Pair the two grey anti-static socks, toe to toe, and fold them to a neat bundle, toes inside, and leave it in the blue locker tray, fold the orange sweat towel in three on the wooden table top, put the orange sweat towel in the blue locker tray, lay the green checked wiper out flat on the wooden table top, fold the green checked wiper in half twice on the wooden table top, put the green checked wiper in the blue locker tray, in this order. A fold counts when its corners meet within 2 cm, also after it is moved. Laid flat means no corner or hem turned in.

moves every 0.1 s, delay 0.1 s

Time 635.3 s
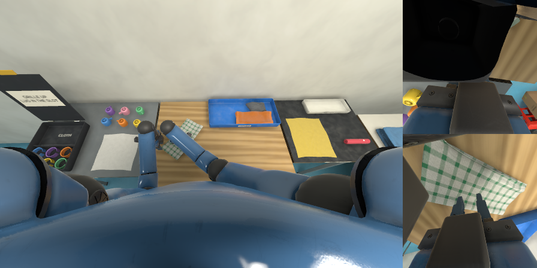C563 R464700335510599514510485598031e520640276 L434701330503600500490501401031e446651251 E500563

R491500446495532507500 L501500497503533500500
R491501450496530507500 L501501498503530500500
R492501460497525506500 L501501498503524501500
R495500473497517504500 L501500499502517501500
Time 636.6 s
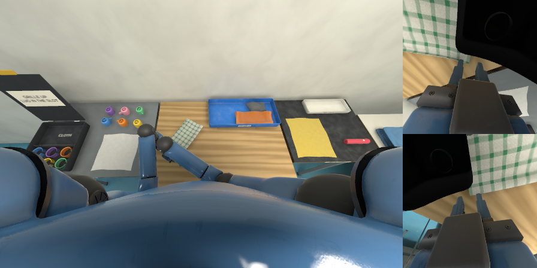C563 R460703312503600503558496582031e525645267 L435703329503600504442505419031e446652248 E500563

R500518506501499500500 L503517503500499500500
R500517504501499500500 L502515502
R500515502 L501513501
R500509500 L500508500
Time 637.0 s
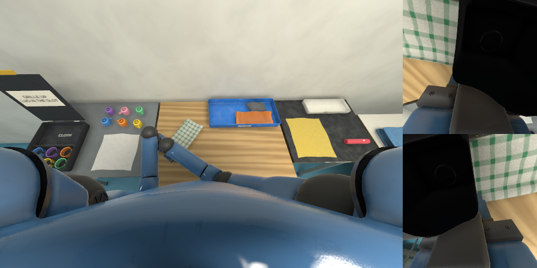C563 R460711314503600504557495582031e525644267 L436711330503600504443505418031e446652248 E500563

hold
hold
R500503500499500500469 L500503500500500500469
hold
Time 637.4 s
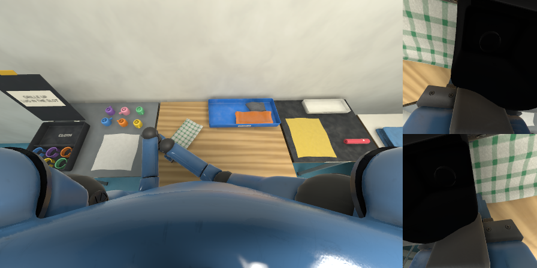C563 R460712314503600504557495582031e524644268 L436711330503600505443506418031e446652249 E500563

hold
hold
L500503499
hold
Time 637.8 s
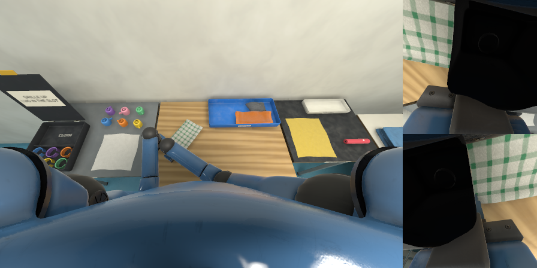C563 R460711315502600504557495582003e524644268 L436711331503600505443506418002e446652249 E500563

hold
hold
R504489503499500500500 L503490503498500501500
R507476507497500501500 L505477508497500502500
R507471510497500502500 L506471510497500502500
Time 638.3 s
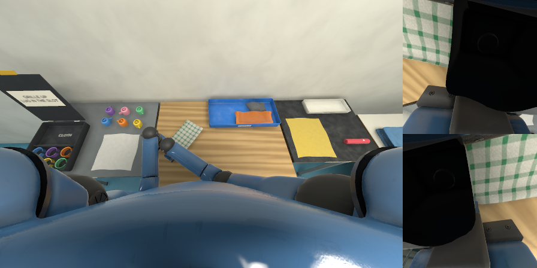C563 R461708315502600503557496582003e526644268 L437708331502600504443504418002e446651251 E500563

R506474508498500502500 L506474508497500501500
R504484504 L504484504
R501495501
R499499500
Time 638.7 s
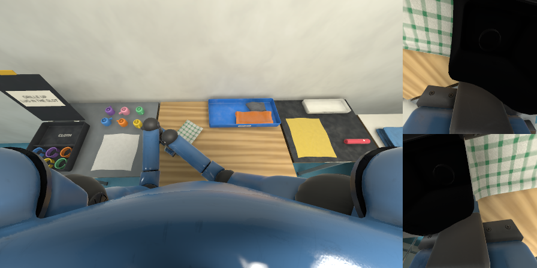C563 R463699318500600500557500582003e526644269 L439699334501600500443501418002e445651254 E500563

hold
hold
hold
L500500501
